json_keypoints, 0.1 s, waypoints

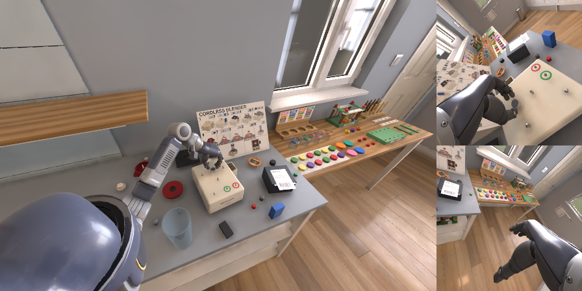R 400 -377 342, 0 0 -100, 100 0 0, 96, tips 15 -12 123, 21 106 124, 4 106 125, -13 107 122, -28 104 102. L 526 297 131, 1 -1 -100, -73 69 -1, 23, tips 15 -27 124, 24 -65 126, 6 -66 125, -10 -40 66, -21 -40 59. Base. Head 28 39. Camera 108 40 657, 68 37 -64, 48 -88 0
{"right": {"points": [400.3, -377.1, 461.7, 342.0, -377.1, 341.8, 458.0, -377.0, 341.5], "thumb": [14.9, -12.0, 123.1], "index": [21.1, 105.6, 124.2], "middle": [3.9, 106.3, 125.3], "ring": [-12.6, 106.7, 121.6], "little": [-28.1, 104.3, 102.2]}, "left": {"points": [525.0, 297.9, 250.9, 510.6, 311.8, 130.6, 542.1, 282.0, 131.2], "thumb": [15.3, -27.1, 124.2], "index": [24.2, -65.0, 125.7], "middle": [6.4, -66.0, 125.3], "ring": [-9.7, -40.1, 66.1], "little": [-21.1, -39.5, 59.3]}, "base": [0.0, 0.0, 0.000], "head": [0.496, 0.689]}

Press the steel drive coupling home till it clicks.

{"right": {"points": [399.8, -377.0, 461.9, 341.7, -377.0, 342.0, 457.7, -376.9, 341.8]}, "left": {"points": [523.1, 299.9, 250.9, 515.8, 307.0, 130.5, 536.9, 287.0, 131.5], "thumb": [15.3, -34.1, 124.2], "index": [24.0, -58.9, 125.5], "middle": [6.4, -57.7, 125.2], "ring": [-9.8, -40.9, 65.9], "little": [-21.6, -39.6, 58.9]}, "base": [0.1, -0.1, -0.001], "head": [0.494, 0.689]}
